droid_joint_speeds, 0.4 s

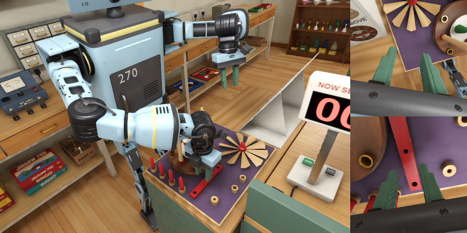R joints 90 18 -98 71 86 -78 -38, 528 -101 74, 0 0 -100, 100 4 0, 32. L joints 95 42 -72 111 87 -99 41, 438 173 273, 16 -8 -98, -45 -89 -1, 36. Torso joints 515. Base. Camera 846 -459 665, -63 52 -58, 69 71 -10

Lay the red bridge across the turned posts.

[-0.01, 0.00, 0.00, -0.01, 0.00, 0.01, -0.01, 0.71, 0.00, 0.00, 0.00, 0.00, 0.00, 0.00, 0.00, 0.67, 0.000, 0.000, 0.000, 0.000]
